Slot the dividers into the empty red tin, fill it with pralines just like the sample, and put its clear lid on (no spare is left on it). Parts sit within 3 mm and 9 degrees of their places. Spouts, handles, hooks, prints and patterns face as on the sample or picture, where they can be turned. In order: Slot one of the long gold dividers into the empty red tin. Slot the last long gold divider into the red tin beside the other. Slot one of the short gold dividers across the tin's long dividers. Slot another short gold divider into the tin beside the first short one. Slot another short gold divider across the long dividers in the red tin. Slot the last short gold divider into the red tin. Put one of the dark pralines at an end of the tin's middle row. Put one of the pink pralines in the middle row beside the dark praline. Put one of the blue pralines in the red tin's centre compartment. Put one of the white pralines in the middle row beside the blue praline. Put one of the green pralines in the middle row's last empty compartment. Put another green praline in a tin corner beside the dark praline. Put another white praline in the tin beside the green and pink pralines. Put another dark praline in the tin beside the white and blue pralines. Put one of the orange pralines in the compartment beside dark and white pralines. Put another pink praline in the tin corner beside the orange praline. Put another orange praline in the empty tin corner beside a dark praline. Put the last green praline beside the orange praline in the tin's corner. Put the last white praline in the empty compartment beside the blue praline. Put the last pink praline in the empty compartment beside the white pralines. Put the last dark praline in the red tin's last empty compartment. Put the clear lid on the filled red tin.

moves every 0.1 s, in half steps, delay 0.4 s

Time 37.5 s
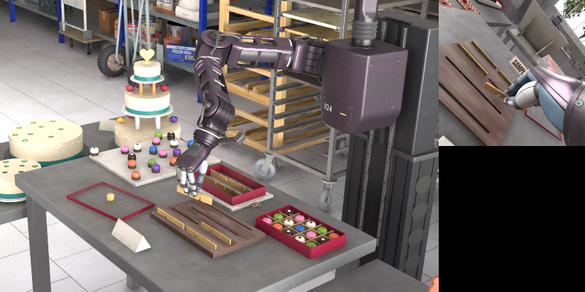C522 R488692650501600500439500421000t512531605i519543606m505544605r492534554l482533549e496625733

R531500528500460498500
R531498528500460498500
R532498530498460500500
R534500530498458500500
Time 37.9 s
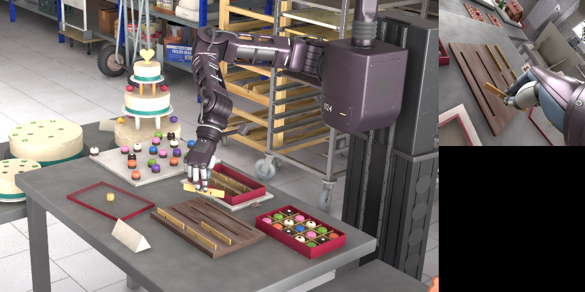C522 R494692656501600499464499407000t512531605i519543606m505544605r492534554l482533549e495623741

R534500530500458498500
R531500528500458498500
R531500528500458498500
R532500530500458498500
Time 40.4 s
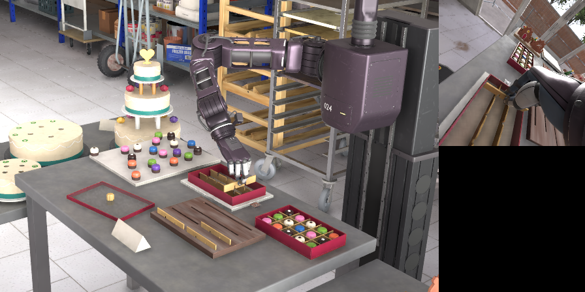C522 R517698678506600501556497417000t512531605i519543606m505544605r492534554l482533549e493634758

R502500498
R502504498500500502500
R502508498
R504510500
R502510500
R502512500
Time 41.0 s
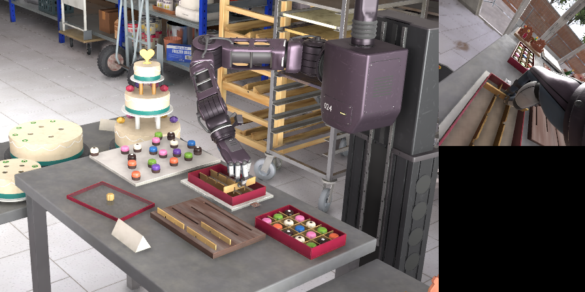C522 R517699678506600501556497417000t512531605i519543606m505544605r492534554l482533549e493635757

R502512500
R502512500
R502512498
R502512498
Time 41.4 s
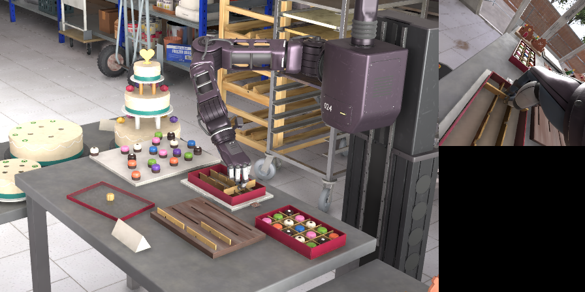C522 R517701678506600501556497417000t512531605i519543606m505544605r492534554l482533549e493636757

hold
hold
hold
Rt500503499r500500499
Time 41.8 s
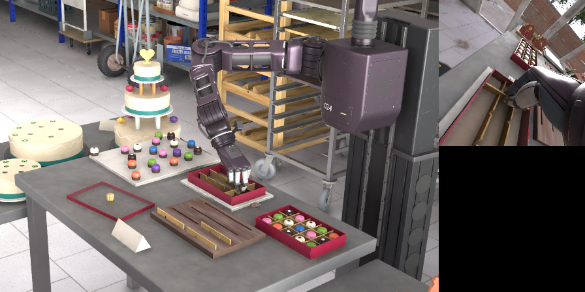C522 R517703678506600501556497417000t512531605i519543606m505544606r492534554l482533549e493637757

Rt500501500i500501500m500499500
Rt500499500m500501500r500500501
Rt500497500i500504501m500504500r500500501
Rt500495500i500507501m500506500
Ri501512501l500500501
Rt501499500i501509500m500503500r500500501
Rt501502500
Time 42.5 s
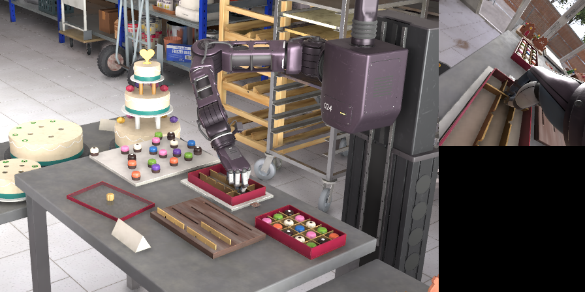C522 R517704678506600501556497417001t512529605i519542605m505544606r492534554l482533549e493638757

Ri500500499
hold
hold
hold
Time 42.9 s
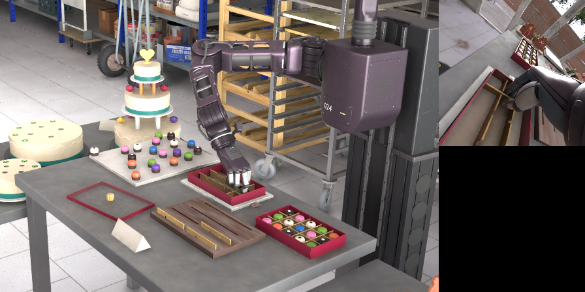C522 R517704678506600501556497417012t512526605i519551606m505550606r492534555l482532550e493638757

R502494500t500498500i501502500m500503500
R502476500
R502456500
R500450496i500501500
R496456492500502500500
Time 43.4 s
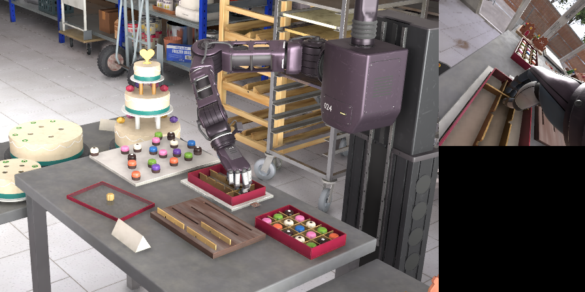C522 R517704678506600501556497417009t513528605i519550606m505550605r492534555l482533550e493637757

R483470481500510500500e500478494
R473482471500522500500e499476486
R466492464502532502500
R466496464502538502500
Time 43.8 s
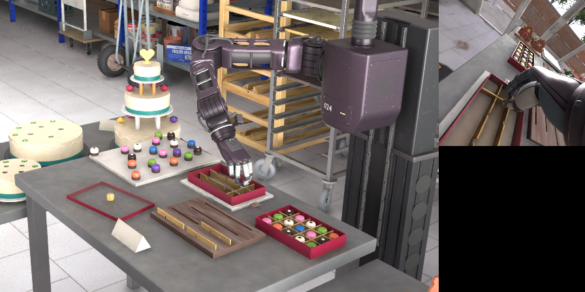C522 R516696677506600500556497417014t513526605i520552606m506553606r492534555l482533550e493633758

R464498464500542502500
R464498464500542502500
R466498464500542502500e504470470
R466500462500540502500e506466464
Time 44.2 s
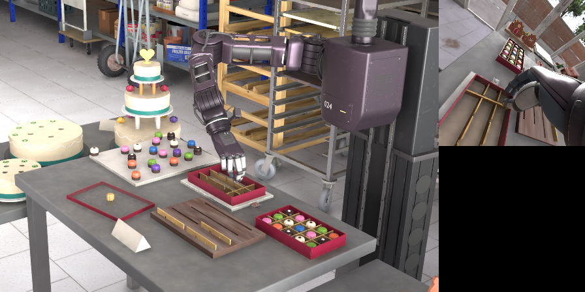C522 R510693672505600500542498409014t513526605i520552606m506553606r492534555l482533550e493629754

R466498464500540502500
R464498464502542502500
R466498464502542502500
R464498462500542504500
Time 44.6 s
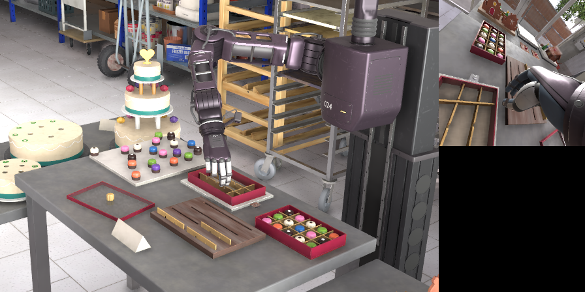C522 R503693665505600499515499401014t513526605i520552606m506553606r492534555l482533550e494624748

R464500464500542502500
R464500464500542502500
R466498464502542502500
R466498462502542502500e512504453
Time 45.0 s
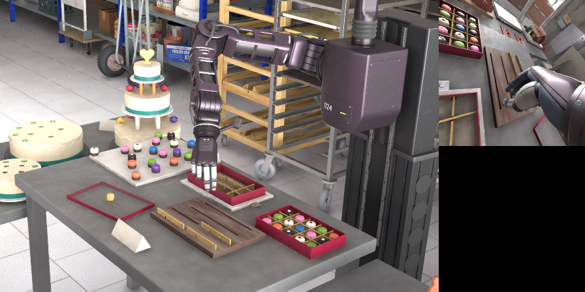C522 R495692657503600499486500401014t513526605i520552606m506553606r492534555l482533550e495619740

R466498462500542502500e514502453
R466500464500540504500
R466500464500540504500
R466500464502540502500e514528453
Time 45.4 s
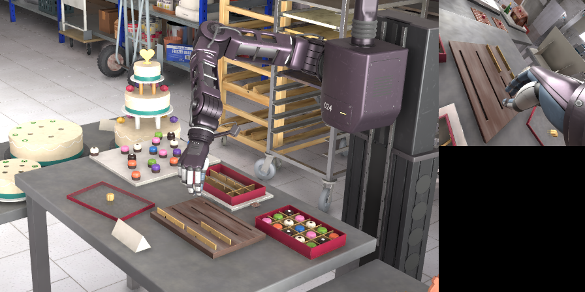C522 R488692650502600500459500409014t513526605i520552606m506553606r492534555l482533550e497620732

R466502464502538502500e516532455
R468508466500532502500
R477516475500520502500
R487522485
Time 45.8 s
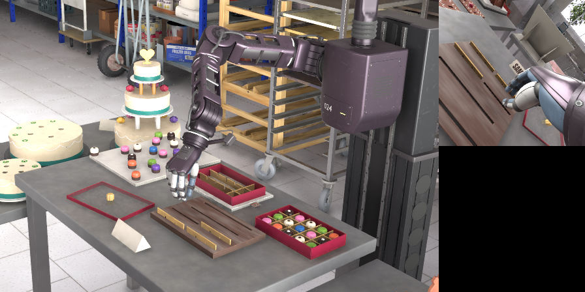C522 R480693643501600500435500424014t513526605i520552606m506553606r492534555l482533550e500623722

R494516492
hold
hold
hold
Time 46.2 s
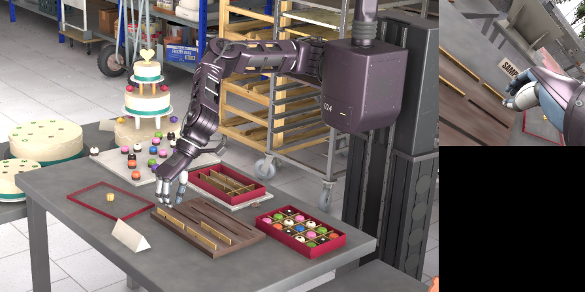C522 R474695637500600500422501438014t513526605i520552606m506553606r492534555l482533550e503629715

R504508502
R504520502498500502500
R502526502
R502524502
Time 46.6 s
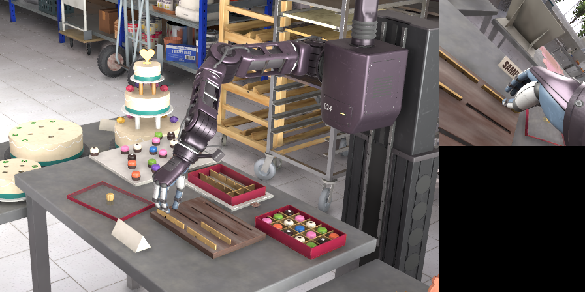C522 R473697636500600500422500438014t513526605i520552606m506553606r492534555l482533550e503630714

R502520500e498522500
R504514500
R502508500
hold
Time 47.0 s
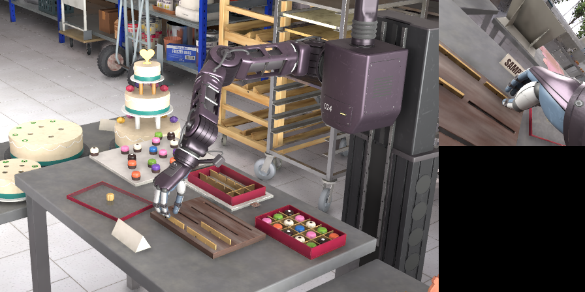C522 R473701637499600499422499438014t513526605i520552606m506553606r492534555l482533550e503632714

hold
Rt500507500i500494500m500494500
hold
Ri500494500m500494500
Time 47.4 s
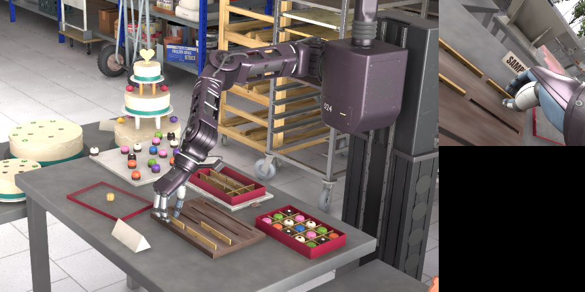C522 R473703637499600499422499438014t513526605i520552606m506553606r492534555l482533550e503635714

Rt500507499i500493499m500494499
Rm500494499
R502494500i499498499m500499499
R502488500r499500499l500500499
R502480500
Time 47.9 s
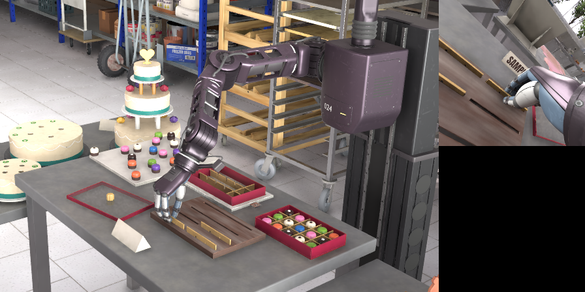C522 R474703637499600499422499438002t513532605i520547606m506547606r492534555l482533550e503635714

R504472500r500500498
R502464500l501501499
R502462498
R502466500
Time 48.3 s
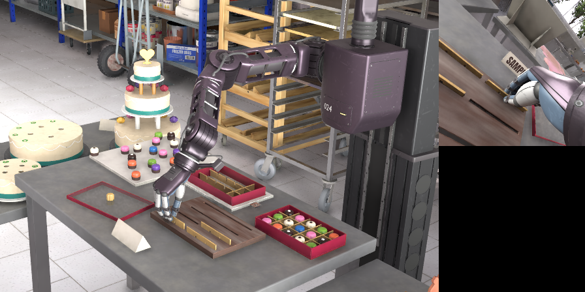C522 R473702637499600500422499438000t513533605i520545605m506546605r492534555l482533549e503634715

R502474500
R502484500
hold
hold
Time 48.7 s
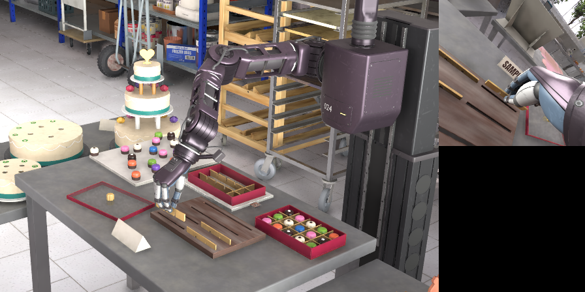C522 R473695637499600499422499438000t512533605i520546605m506547605r492534553l482533548e502630716

hold
R515498515500494500500
R525496529502486500500
R530496539502474500500
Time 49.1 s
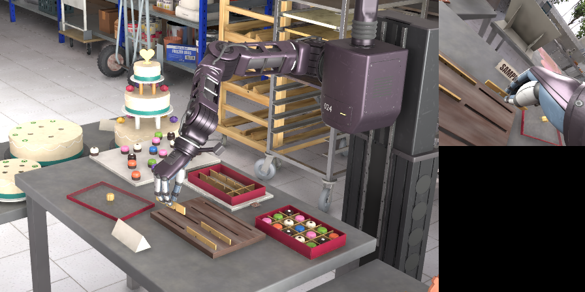C522 R473693637499600499422499438000t512533605i520546605m506547605r492534553l483534548e502629716

R532496540500466500500
R532498540500462500500
R534498538500462500500
R532500538502462500500
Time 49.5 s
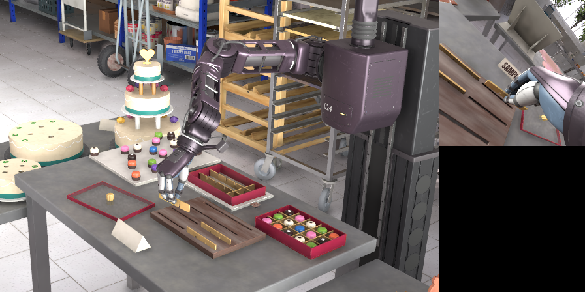C522 R477692641499600500428500431000t512533605i520546605m506547605r492534553l483534548e499627722

R532500538502462500500
R532500540502462500500e492486544
R532498538500462500500
R532498538500462500500
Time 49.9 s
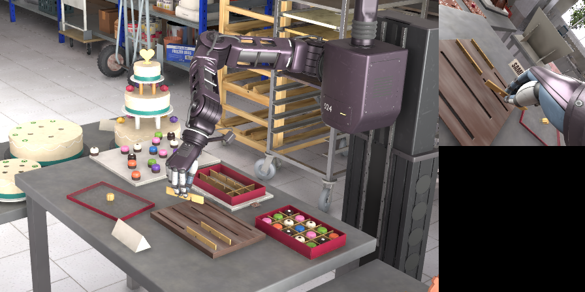C522 R483692649499600500448499414000t512533605i520546605m506547605r492534553l483534548e496626733

R534500538502462498500
R532500538502462500500
R532500538502460500500
R532498538500460500500
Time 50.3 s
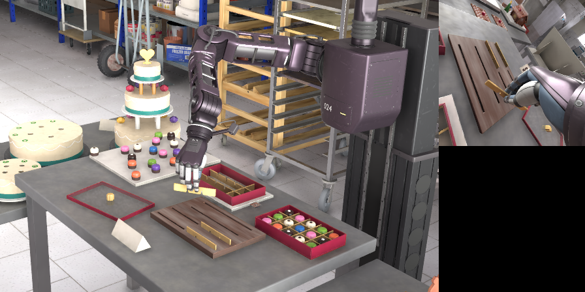C522 R489692657498600500473499404000t512533605i520546605m506547605r492534553l483534548e494624742

R534498540500460500500
R532500540500462500500
R532500538502462500500
R532500538502462500500
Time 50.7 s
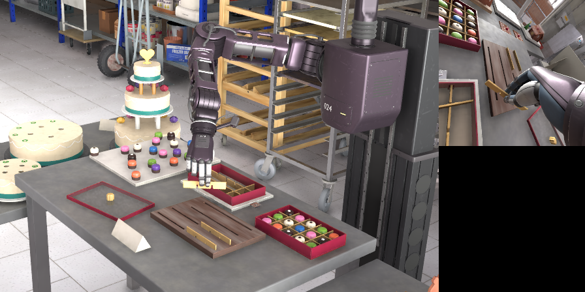C522 R495692665499600500499500400000t512533605i520546605m506547605r492534553l483534548e494624750

R532500538502460500500e501510528
R532500538502460500500e501512528
R532500538502462500500e502516530
R532504538500464500500e501518528
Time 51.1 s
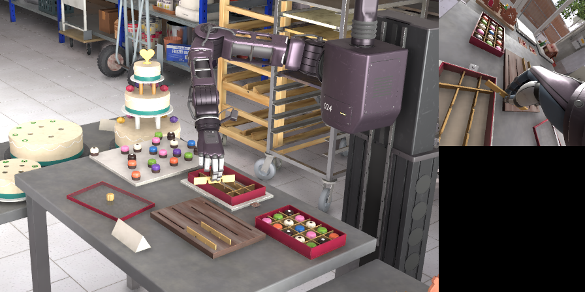C522 R501692673498600500525500403000t512533605i520546605m506547605r492534553l483534548e494627758

R530508537500468500500
R523514529500480500500
R519520519502490500500
R510514509
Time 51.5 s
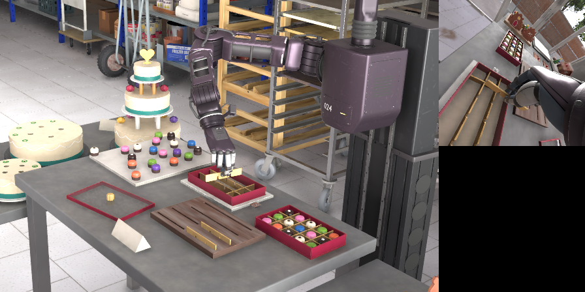C522 R507692681498600500550501413000t512533605i520546605m506547605r492534553l483534548e494630763

hold
hold
hold
R500502498
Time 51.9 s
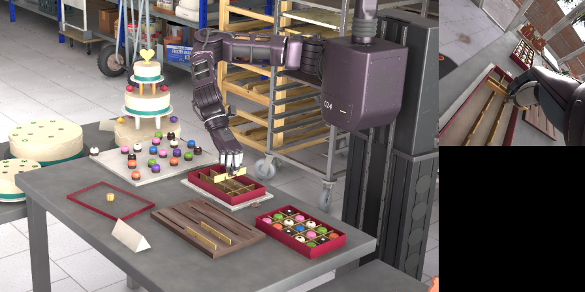C522 R511695685498600500558501419000t512533605i520546605m506547605r492534553l483534548e494632766

R500504498
R500508498502500500500
R500510498
R502512498
R502512500
hold
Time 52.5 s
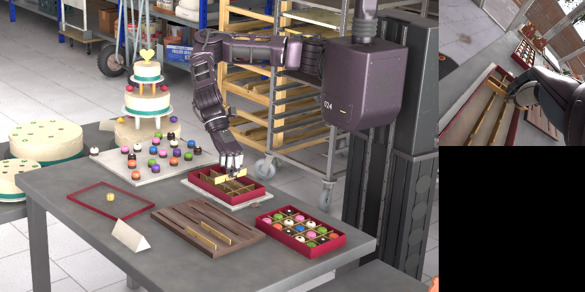C522 R510696685498600501558501419000t512533605i520546605m506547605r492534553l483534548e494632765

hold
hold
R502502498500502498500
R502504498502502498500
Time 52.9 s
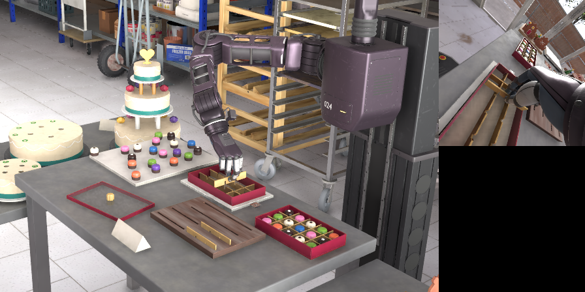C522 R510699685499600501558502419000t512533605i520546605m506547605r492534553l483534548e494633765

R502508498502502498500
R502510498
R502512498
R502512498
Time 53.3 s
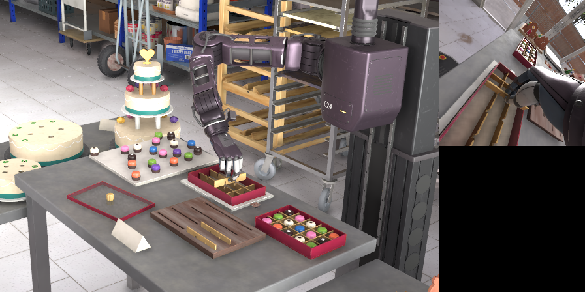C522 R510699685499600501558501418000t512533605i520546605m506546605r492534553l483534548e494634765

R502512500
R502514500
R502514500
R502512498
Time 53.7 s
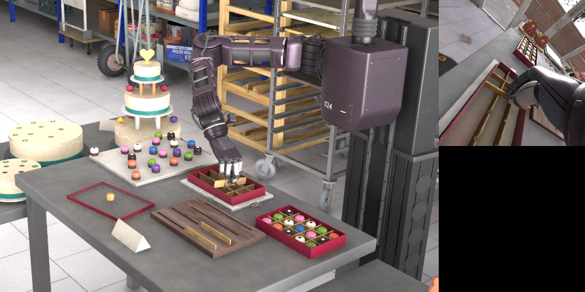C522 R510701685500600502557502418000t512533605i520545605m506546605r492534553l483534548e494635764

R502508498
hold
hold
hold
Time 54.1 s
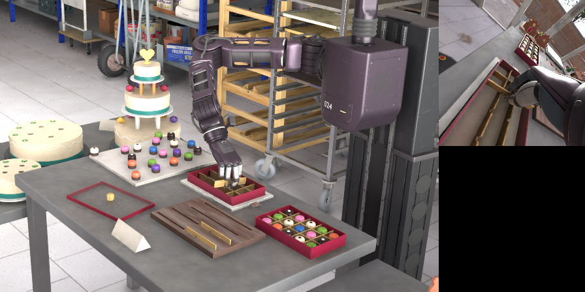C522 R510703685500600502557502418000t512533605i520545605m506546605r492534553l483534548e494636764

Rt500502499i500499500
Rt501500500i500499500m500499500
Rt500498500i500502500m500502500
Rt500496500i500504500m500504500
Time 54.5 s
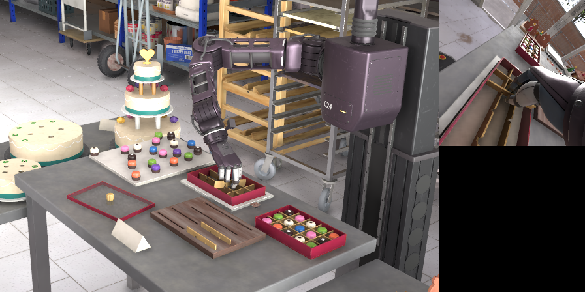C522 R510704685500600502557502418000t512533605i520545605m506546605r492534553l483534548e494637764

hold
Rt500496500i500502500m500501500
Rt500499500r500500501l500500501
Rr500500502
R502496500498498504500t500501499
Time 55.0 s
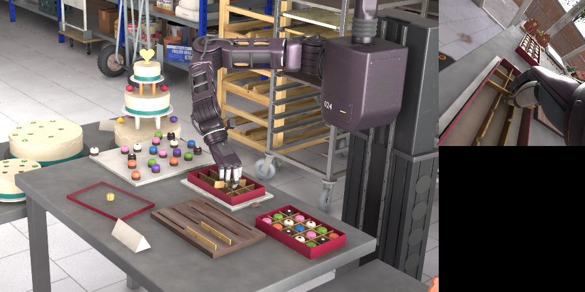C522 R510704685500600502557502418005t512531605i520548605m506549605r492534553l483534548e494637764

R504490502492494508500
R506486502487492515500l500499501
R506484502483492517500
R504486502487494513500
